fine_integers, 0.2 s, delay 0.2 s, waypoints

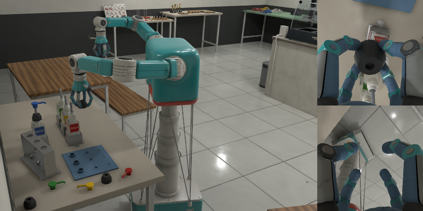R 399 -423 297, -1 0 -100, -93 -36 1, 49, tips 0 -31 123, 31 0 123, 0 31 123, -31 0 123. L 484 267 223, 0 1 -100, 23 97 1, 38, tips 0 26 123, 27 0 123, 0 -25 123, -25 0 123. Base. Camera 331 1715 825, -14 -91 -39, -99 14 2
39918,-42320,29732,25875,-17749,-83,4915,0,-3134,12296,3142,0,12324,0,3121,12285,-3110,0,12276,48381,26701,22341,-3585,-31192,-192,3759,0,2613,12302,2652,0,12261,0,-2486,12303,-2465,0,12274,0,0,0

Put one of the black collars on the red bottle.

39883,-42329,29733,25779,-17794,-13,4794,0,-3085,12293,3010,0,12310,0,3052,12275,-3056,0,12266,53767,22913,25318,2595,-31368,-196,2262,0,1181,11729,760,0,11515,0,-347,11409,-511,0,11443,115,0,-1
